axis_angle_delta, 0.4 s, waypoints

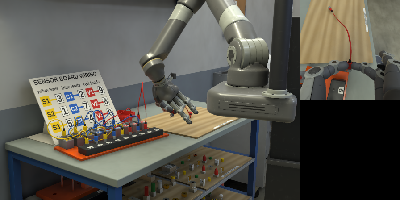R 404 -219 106, -17 -54 -82, -96 29 0, 6, tips 0 -16 158, 30 94 176, 0 13 159, -30 94 177. Base. Camera -159 1385 506, 38 -90 -20, -92 -39 1

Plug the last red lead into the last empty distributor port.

position: 3.9 3.4 -1.6; rotation: -0.87 0.16 0.47 18.8; gripper: 0.0; thumb: 0.0 0.9 -0.4; index: 0.0 0.1 -0.1; middle: 0.0 -1.5 -1.0; ring: 0.0 0.1 0.0
base: 0.0 0.0 0.0
